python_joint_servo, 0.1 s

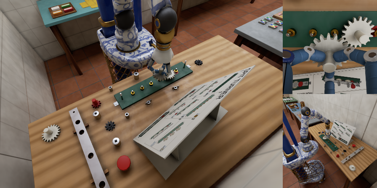R joints 3 9 3 123 0 47 -60, 416 2 940, 1 1 -100, 50 87 1, 15, tips 0 -17 132, 13 7 132, -13 7 132. Torso joints 498. Base. Camera 771 -299 1423, -51 26 -82, 52 86 -5
arm.servo_j([0.049, 0.165, 0.053, 2.153, -0.001, 0.812, -1.046])
arm.gripper.move(0.015)
arm.move_thumb(0.000, -0.017, 0.132)
arm.move_index(0.013, 0.007, 0.132)
arm.move_middle(-0.013, 0.007, 0.132)
torso.move(0.498)
base.move(0.000, 0.000, 0.000)

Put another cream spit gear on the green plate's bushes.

arm.servo_j([0.112, 0.163, 0.015, 2.211, -0.003, 0.765, -1.135])
arm.gripper.move(0.000)
arm.move_thumb(0.000, -0.014, 0.130)
arm.move_index(0.007, 0.004, 0.128)
arm.move_middle(-0.007, 0.004, 0.129)
